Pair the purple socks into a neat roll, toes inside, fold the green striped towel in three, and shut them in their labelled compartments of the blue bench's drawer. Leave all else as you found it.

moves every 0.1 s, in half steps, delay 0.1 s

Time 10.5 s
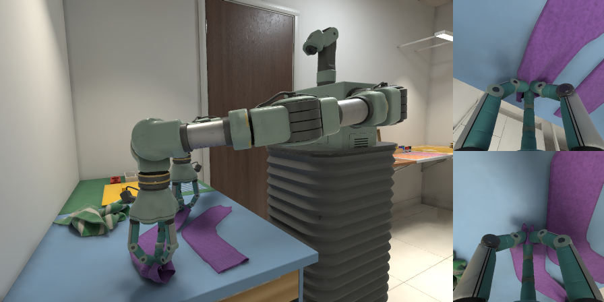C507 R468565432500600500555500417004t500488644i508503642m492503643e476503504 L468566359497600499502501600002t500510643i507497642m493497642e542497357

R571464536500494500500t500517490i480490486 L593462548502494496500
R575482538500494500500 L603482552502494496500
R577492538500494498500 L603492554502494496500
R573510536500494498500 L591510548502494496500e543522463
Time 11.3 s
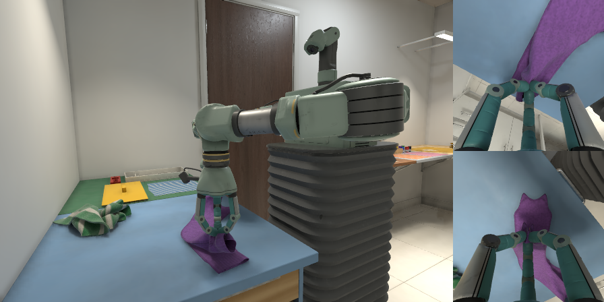C507 R492565445500600499560499420004t500488644i508503642m492503643e476508514 L497565374500600499495501600002t500510643i507497642m493497642e559501340

R518552508 L518556510
R512534506 L514536506
hold
hold
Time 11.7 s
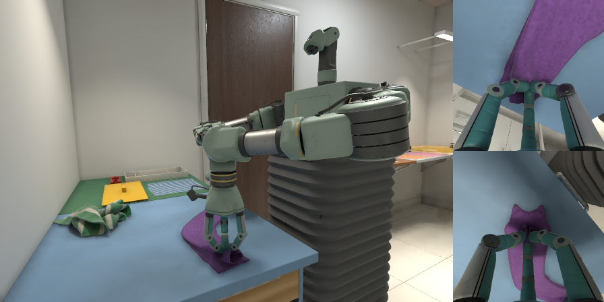C507 R495574446501600499560499420004t500488644i508503642m492503643e478513514 L500575375500600500495500600002t500510643i507497642m493497642e560506340

hold
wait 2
L500498500
hold
hold
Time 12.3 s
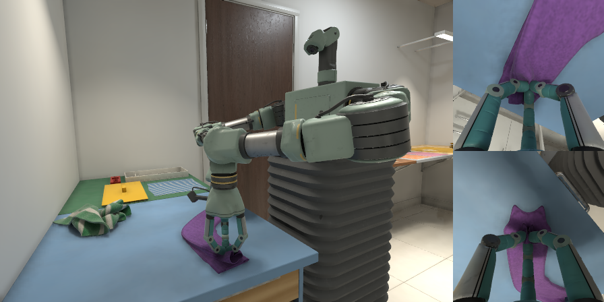C507 R495574446501600499560499420004t500488644i508503642m492503643e478513514 L500575375500600500495500600002t500510643i507497642m493497642e560506340

hold
R502482500502498502500 L504496498t500486492i482509488m518509488
R500464496 L506496496t500487493i483508489m517509489
R498446488506498500500 L506496494t500492496i489505493m511505493
R494440480510500496500 L506498494t500502500i501498500m499498500
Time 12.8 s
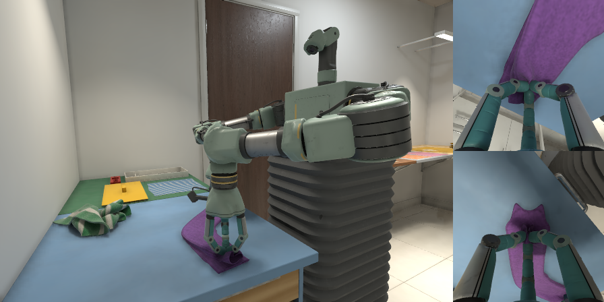C507 R494569445500600501561501421004t500488644i508503642m492503643e477509512 L500575374500600500495500600002t500510644i508497643m493497643e561506340

R489442470514500494500 L508498492t500512503i512492504m488492504
R487450464516500494500 L508498492t500510503i511493504m489493504
R483466456518500494500 L508498492t500516503i517490504m483490504
R481480450518500494500 L506496494500496500500t500506501i506496501m494496501
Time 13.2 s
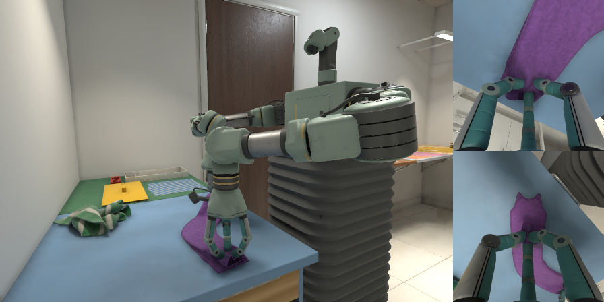C507 R492560439504599511561506421004t500488644i508503642m492503643e476501501 L501575372500600500495500600026t500521646i518490646m482490646e562505339

R479498448516500494500 L504484496500480500500t500513500i511493500m488493500
R481512450512500496500 L502468500500460500500t500520499i518489499m482489499
R483520460 L502454502500442500500t500527499i523486500m476486500
R487522468500500500500t500516492i482491488m518491488 L504450502500434500500t500521500i519489500m481489500
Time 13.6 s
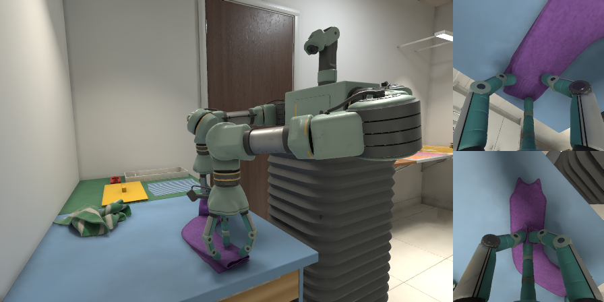C507 R488561430508598520561511422004t500488644i508503642m492503643e478499488 L502570372500600500474500597067t500543646i535480646m465480646e563504338

R490520478488500504500t500514493i484492490m515492490 L510452504500430500500t500511500m489494500
R494518484478500510500t500512494i485493491m514493491 L520458508500430500500t500503500i504498500
R496516488468500515500t500508496i490496495m509496495 L530464511500428500500m499499500
R496514488462500517500t500499499i501502500m499502500 L538468513500428500500e518510490
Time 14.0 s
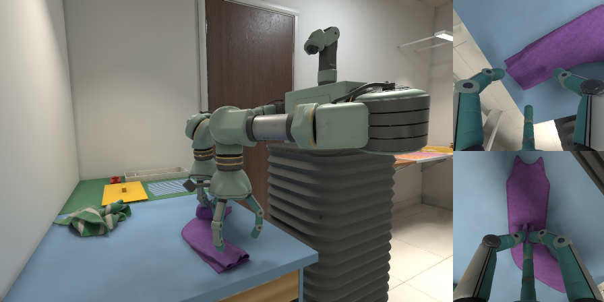C507 R486565425503600508561505421004t500488645i508504643m492504643e478503490 L505562373500600500434500575090t500553646i546474646m454474646e565502336

R494516484460500517500t500493501i508506503m492506503 L542474513500428500500e520516490
R490516478460500517500t500492502i510507504m490507504 L544476513500430498500e520514490
R487514468462500515500t500492502i511506503m490506503 L544476513500430498500e518512492
R485506462464500515500t500494501m493504501 L546474513498430500500
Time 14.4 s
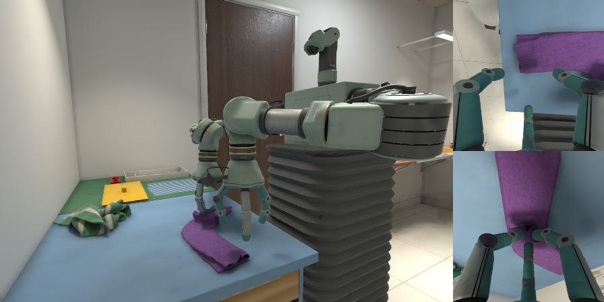C507 R484568421493599486561493421020t500481646i515509646m485509646e477510498 L512558374500600500410500543090t500553646i546474646m454473646e569504334

R487482466474500511500t500494500i506503500m494503500 L546476513500430500500
R492456480486500506500t500496500i503502500m497502500 L546476513500428500500
R502434506t500492500i507504500m493504500 L546476513500428498500
R517430536500500500500t500496500i504502500m496502500 L544476513500428500500
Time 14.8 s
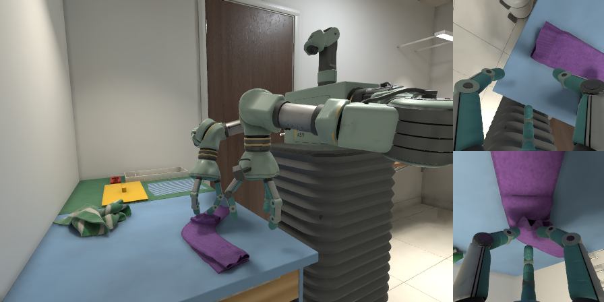C507 R482563416488595472562485423036t500474646i523513646m478513647e478512501 L521554377500600500400500492090t500553646i546474646m454473646e574506332

R529442565510500496500t500496500i503502500m496502500 L544474513500430500500
R538460585522500492500t500501500i499500500m500499500 L546474515500430500500
R542482595528500487500m501499500 L546474515500430498500e512500494
R542498597530500487500 L546476513500428498500e512492494
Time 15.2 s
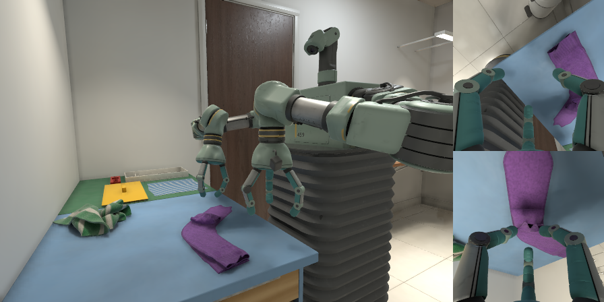C507 R488554430491598482561491421041t500471646i525514646m475514647e476504508 L530549379500600500414500449090t500553646i546474646m454473646e577508331

R542514597528500487500m501500500 L544476513500428498500e512486492
R540522593526500489500 L544474513500430500500e514488492
R532526575520500492500 L544476513500430500500e512492494
R523524552512500494500 L546476513500430500500e514490494
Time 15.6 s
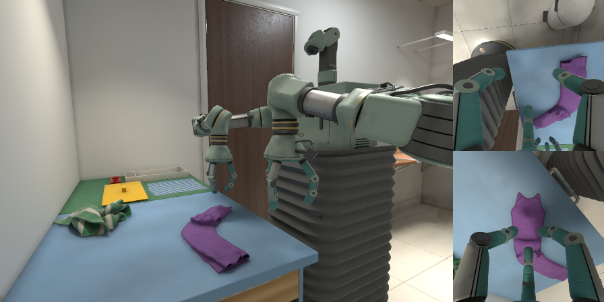C507 R495558447498600498561499421040t500472646i524514646m476514647e476503515 L538545381500600500446500416090t500553646i546474646m454473646e580506329

R513516526 L544476513500430498500e510490494
L540478513500436500500e508488496
L526486509500458500500e506494496
L514492504
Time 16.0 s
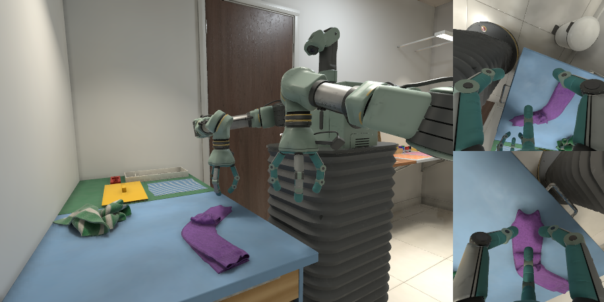C507 R497561450500600500561500421040t500472646i524514646m476514647e476505517 L545542383500600500483500402090t500553646i546474646m454473646e582504328

hold
hold
hold
R502518504
R504540506
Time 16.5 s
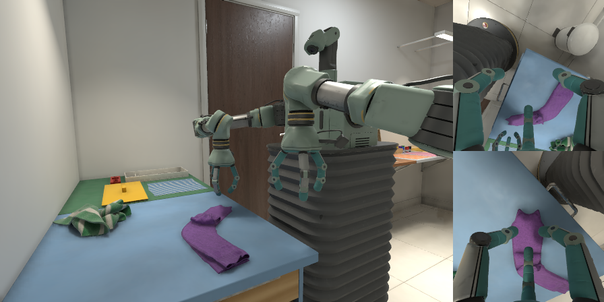C507 R497561450500600500561500421040t500472646i524514646m476514647e476505517 L545542383500600500484500401090t500553646i546474646m454473646e582503328

R504554506
R502550504500502500500
R502546504 L500496502500498500500
R502540502
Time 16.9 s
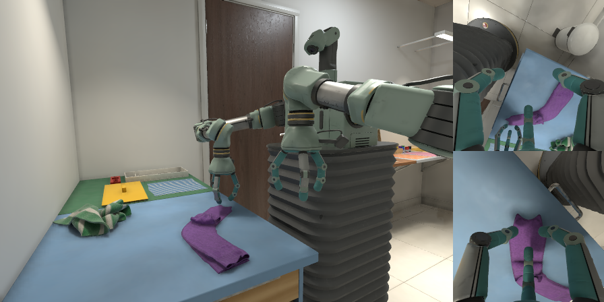C507 R497570451500600500560500420040t500472646i524514646m476514647e477512518 L545542383500600500484500401090t500553646i546474646m454473646e582503328

R502526502
L502498502
hold
hold
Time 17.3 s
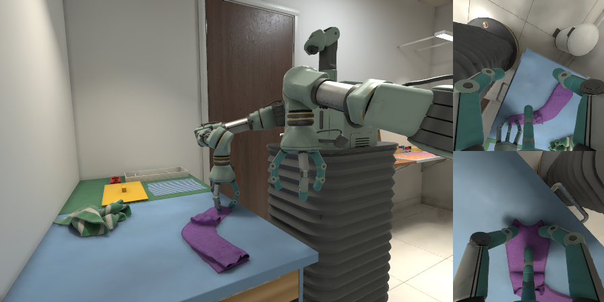C507 R497575451500600500560500420040t500472646i524514646m476514647e478514518 L545541383500600500485500401090t500553646i546474646m454473646e582503328

hold
R500500500
R502504500
R502506500
Ri499499500m501499500
R500504500t500509497i489494496m511494496
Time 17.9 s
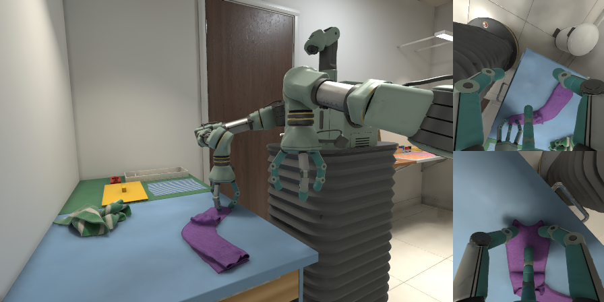C507 R497575451500600500560500420039t500472646i524514646m477513646e478514518 L545541383500600500485500401090t500553646i546474646m454473646e582503328

R500504498t500517493i479488490m521488490
R500504496t500522490i474485485m526485485
R500500496t500517493i480489488m520489488
R500500496t500511496i486493492m514493492
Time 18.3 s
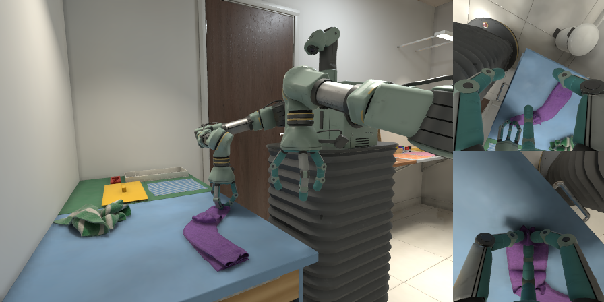C507 R496576450500600500560500420004t500487640i509504639m492503639e478515517 L545542383500600500485500401090t500553646i546474646m454473646e582503328

R500500498
R500502496t500511495i485492492m515492492
R498504496t500512495i484492491m516492491
R498504496t500513494i483491490m516491490
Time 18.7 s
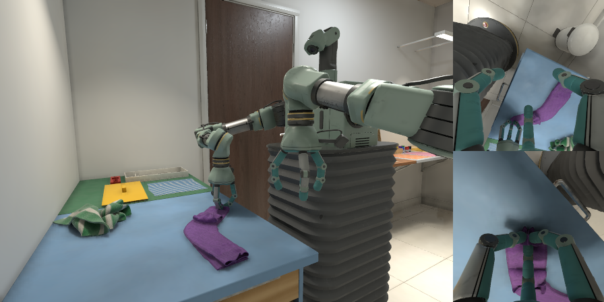C507 R496576449500600500560500420004t500488642i509504641m492504641e478515517 L545541383500600500485500401090t500553646i546474646m454473646e582503328

R498504496i482491489m517491489
Rt500514493
hold
hold
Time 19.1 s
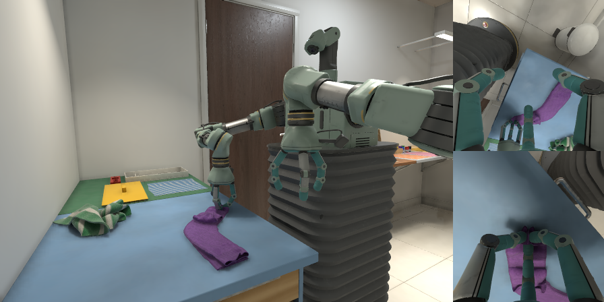C507 R496576448500600500560501420004t500489643i509504642m493504642e478515516 L545541383500600500485500401090t500553646i546474646m454473646e582503328

Ri481490488m518490488
R500500500
R496474490t500514492
R492444480500498498500t500515492i481490487m518490487
R489426474504498498500m519490486
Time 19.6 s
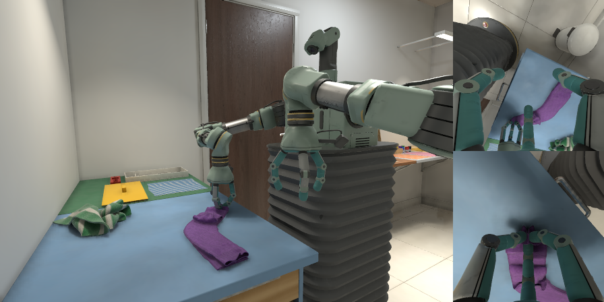C507 R495572447500600500560500420004t500488643i508504642m493504642e477512514 L545542383500600500485500401090t500553646i546474646m454473646e582504328

R491428476508500496500i480490486
R489440472512500494500t500516491
R487450466514500494500
R483466456518500492500
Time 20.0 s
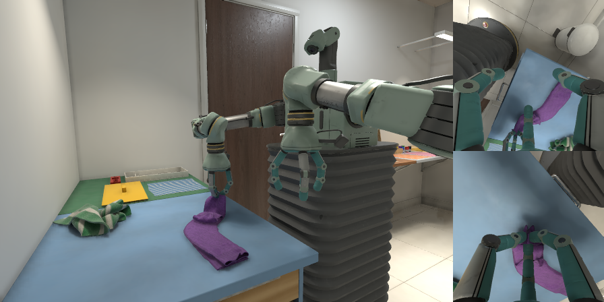C507 R492561441504600507561504421003t500489644i508504642m493504642e476503506 L545541383500600500485500401090t500553646i546474646m454473646e582503328

R481480450518500492500
R479498448516500494500
R479510450512500496500
R483520460
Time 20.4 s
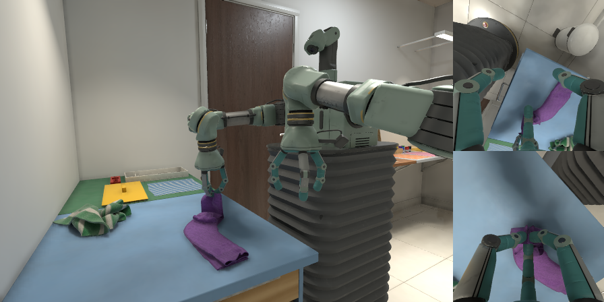C507 R489560432508598518561509421003t500489644i508504642m493504642e477499492 L545542383500600500485500401090t500553646i546474646m454473646e582503328

R487522468500500500500t500515492i481490488m518490488
R492520478488500506500t500513493i484491490m516491490
R494518484478500510500t500512494i485492491m515492491
R494516490468500515500t500508496i490495494m510495494
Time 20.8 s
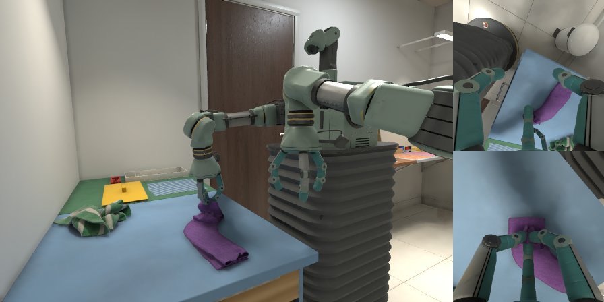C507 R486564426506599513561507421004t500488644i509504643m493504643e478502489 L545542383500600500485500401090t500553646i546474646m454473646e582503328

R494516490462500517500t500499500i500501500m499501500
R492516484460500517500t500493502i508505503m491506503
R491516476460500517500t500491502i509506503m490506503
R487514468462500517500t500491502i510506503m489507503
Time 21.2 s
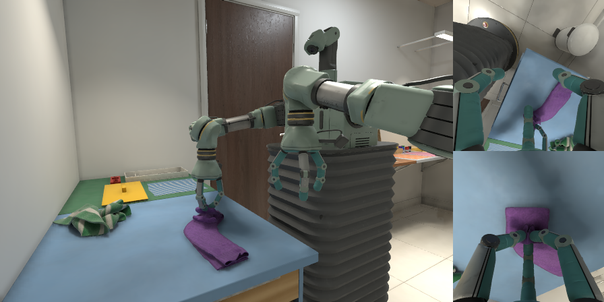C507 R485567423497600492561496421012t500485645i512506645m488507645e477508497 L545541383500600500485500401090t500553646i546474646m454473646e582503328

R485506464464500515500m494504502
R485482468474500511500t500494501i506504501m494504501
R492456480t500496500m497502500
R504434506494500502500t500492500i507504500m493504500
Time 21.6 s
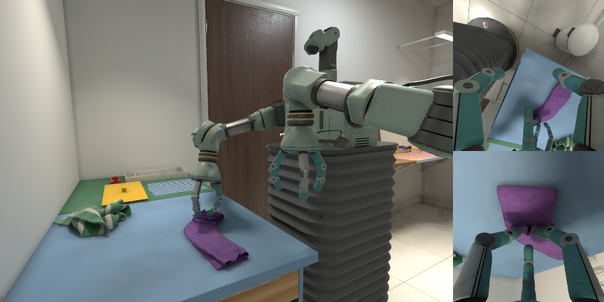C507 R481565416488595472562485423033t500475647i521512647m479512647e478514502 L545541383500600500485500401090t500553646i546474646m454473646e582503328

R517430534t500498500i502501500m497501500
R527446563502500500500t500491500i508505500m491505500
R534470579t500497500i503502500m497502500
R534498579506500498500t500491500i508505500m492504500
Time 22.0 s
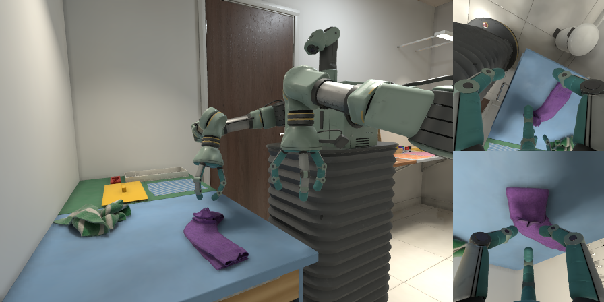C507 R486555425488595472562485423048t500468647i528516647m472516647e476508509 L545541383500600500485500401090t500553646i546474646m454473646e582503328

R531514569m495503500
R521516544504500498500
R510508520
hold
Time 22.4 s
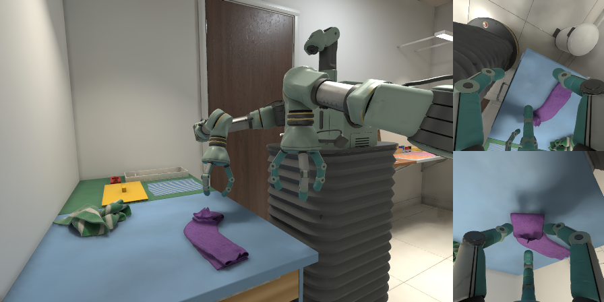C507 R490558434489596474562486422060t500462647i533519647m467519647e477509516 L545541384500600500485500401090t500553646i546474646m454473646e582503328

hold
hold
R502516504t500505500i496498500m504498500
R502536504t500507498i492495498m508496498
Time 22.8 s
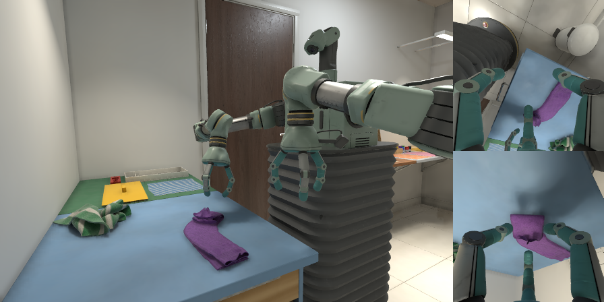C507 R490558434489596474562486422059t500463647i532519647m468519647e477510516 L545541383500600500485500401090t500553646i546474646m454473646e582503328

R502558504t500504500i497498500m503498500
R500564500498502500500t500507498i492495497m508495497
R500562498t500499501i501501501m499500501
R500550496t500503500i498499500m502499500
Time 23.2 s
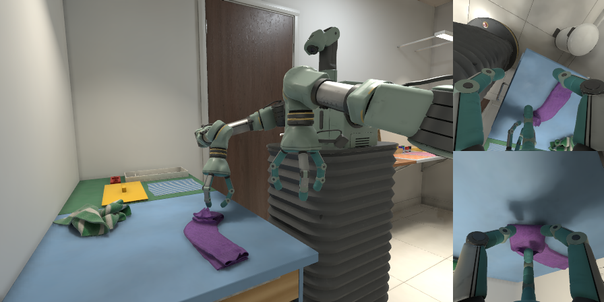C507 R489570434489596474561486422043t500470646i525515645m475515645e479518518 L545541383500600500485500401090t500553646i546474646m454473646e582503328

R500528494494500502500t500504499i496498499m504498499
R498510492490500504500t500503500i498499500m502499500
R496500492488500506500t500504501i497498501m503498501
R496498492488500506500t500507501i495497501m505497501
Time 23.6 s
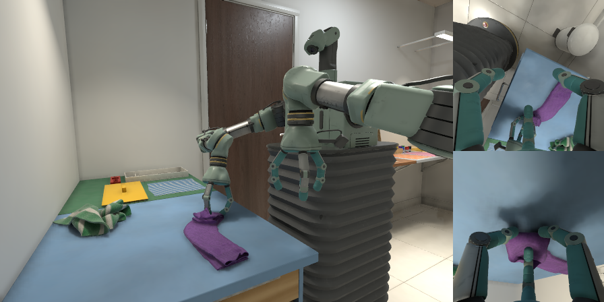C507 R489574432487594469561483423039t500472646i524514646m476514646e480522519 L545541383500600500485500401090t500553646i546474646m454473646e582503328

R498498492492500504500t500503499i496498499m503498499
R498500490t500511496i485491494m514492494
R498500490t500516492i479488489m520488489
R498500490t500515494
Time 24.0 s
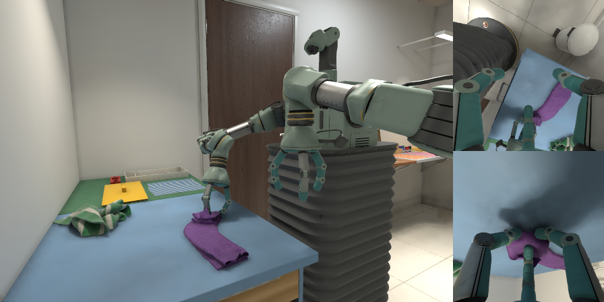C507 R488574430485593466562482423012t500484643i511507642m488507642e481523519 L545541383500600500485500401090t500553646i546474646m454473646e582503328

R498500492t500510496m512493494
R496498492t500507498i490495495m511495495
R498492494i489495495
R500480492500498500500t500508497i488494494m512494494
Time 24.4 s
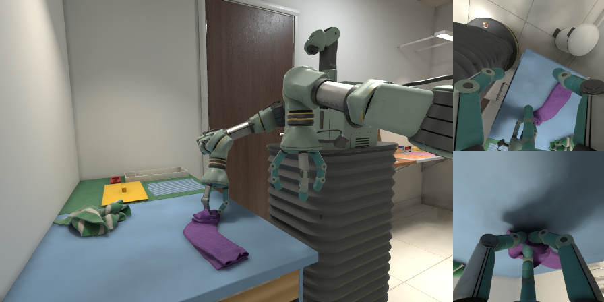C507 R487574429485593466562482423005t500489642i509504641m491504641e481523517 L545541383500600500485500401090t500553646i546474646m454473646e582503328

R500454486506492498500t500510495i486493492m514493492
R495430476510486496500m515493492
R493428464514480496500t500511495i484493491m516493491
R493444456516474494500t500511494i484492490m516492490
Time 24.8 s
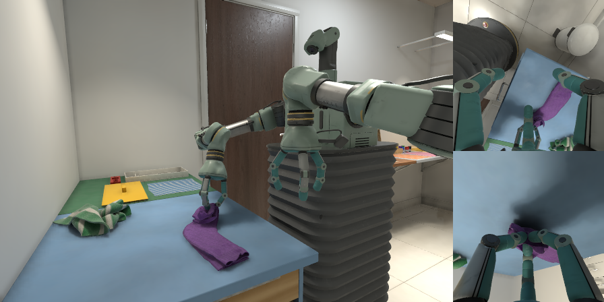C507 R486564425490595470567484427004t500489643i509503642m491503642e478515511 L545541383500600500485500401090t500553646i546474646m454473646e582503328

R495464452518470496500t500512493i483492489m517492489
R493476448516466496500t500513493i482491488m518491489
R493492446516464498500m518491488
R493504446516464498500t500514492i481491487
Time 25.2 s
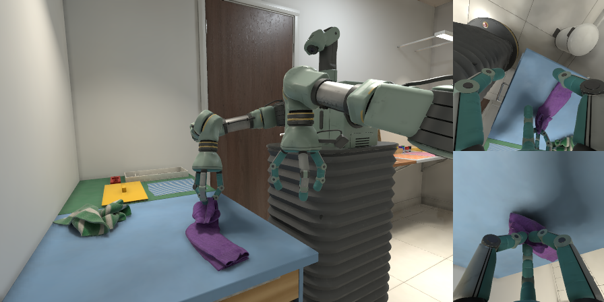C507 R485560416497598478579489439004t500489643i509503643m491503642e477508500 L545541383500600500485500401090t500553646i546474646m454473646e582503328

R495516450516468500500t500515492i480490487m520490487
R495522456514472500500
R495520466506482502500t500510495i486493492m514494492
R497512476496492500500t500498500i499501499m501501500
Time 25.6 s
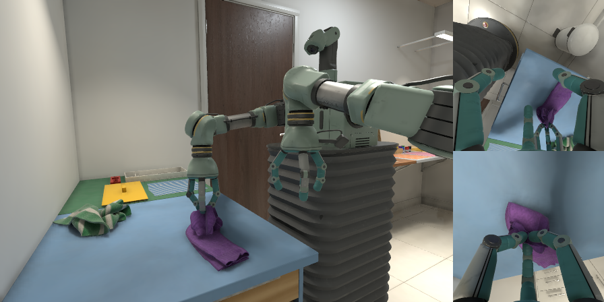C507 R484564406502599489590494457004t500490644i509504643m491503643e480504484 L545542383500600500485500401090t500553646i546474646m454473646e582503328

R500506484488498500500t500488502i510507503m490508503
R500502486486500500500t500490503i509507503m491507504
R498498486484500500500t500483502i517511503m483511503
R500496486484500498500t500495501i507504501m493504501
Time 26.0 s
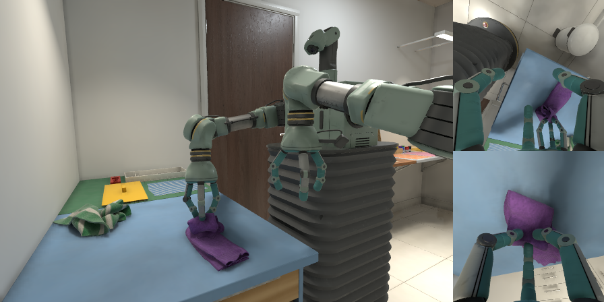C507 R484565403502598481590490458027t500478647i518511646m482510647e480507484 L545541383500600500485500401090t500553646i546474646m454473646e582503328

R500494488484500498500t500490500i510506500m490506500
R502488492488500500500t500497500i503501500m497502500
R502466500492502500500t500490500i509505500m491505500
R504444508t500497500i503502500m497502500
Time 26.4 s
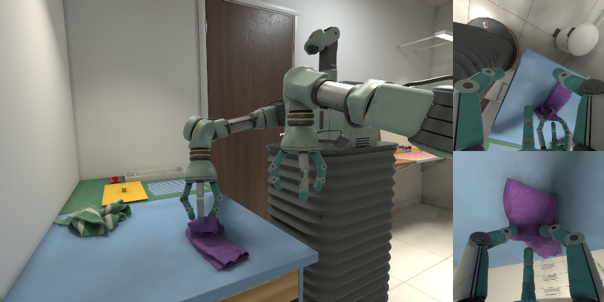C507 R484563400502596473590487459046t500469647i527515647m473515647e480509487 L545542383500600500485500401090t500553646i546474646m454473646e582503328

R507434530t500492500i507504500m493504500
R511444554t500497500i503502500m497502500
R514472576t500494500i505503500m495503500
R514494582t500497500
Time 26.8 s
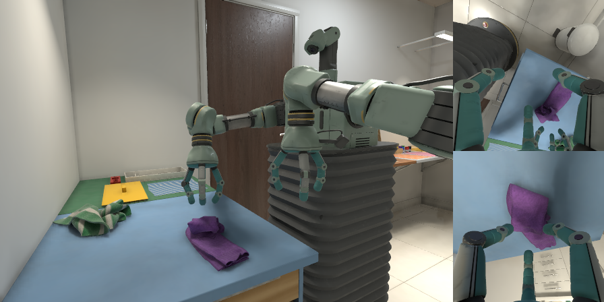C507 R485553408502596472590486459059t500462647i532519647m467519647e477504494 L545541383500600500485500401090t500553646i546474646m454473646e582503328

R511506560
hold
R502500506
R502498500
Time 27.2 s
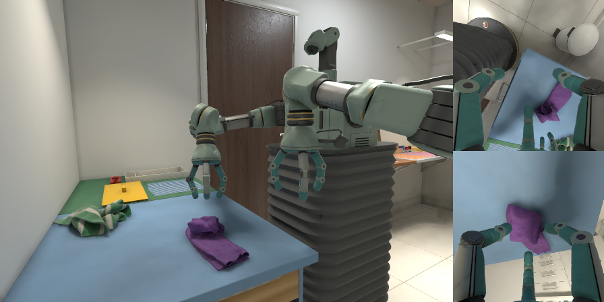C507 R486554416502596472590486459064t500460647i535520647m465520647e476505501 L545541383500600500485500401090t500553646i546474646m454473646e582503328

hold
R502500504t500504500i496498500m504498500
R500512508498512500500t500505500
R500526512494524500500t500505500i496497500m505497500
